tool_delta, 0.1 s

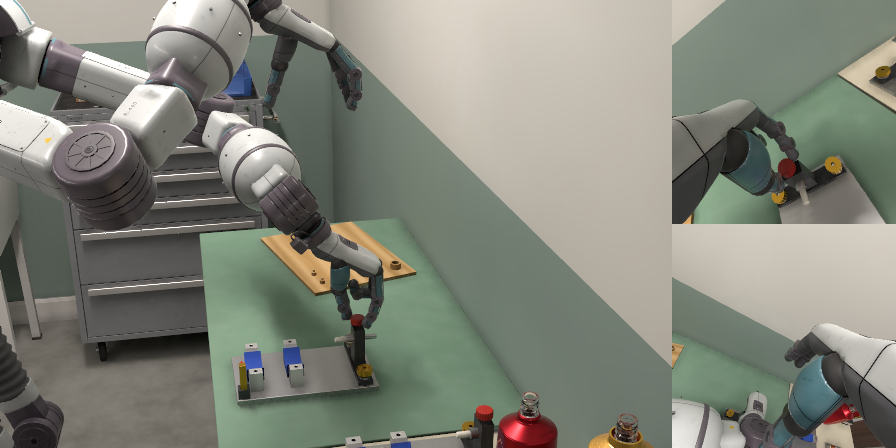R -51 370 1521, 0 100 0, 100 0 3, 119, tips 21 -14 152, 30 130 154, 6 130 155. L 28 774 1480, 1 100 0, -98 1 -18, 1, tips 3 -43 153, 41 -73 155, 9 -55 88. Camera 892, -1 37 93, 100 2 0

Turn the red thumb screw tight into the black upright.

R500500500 L500500499500500500512t513509500i488491500m500500500
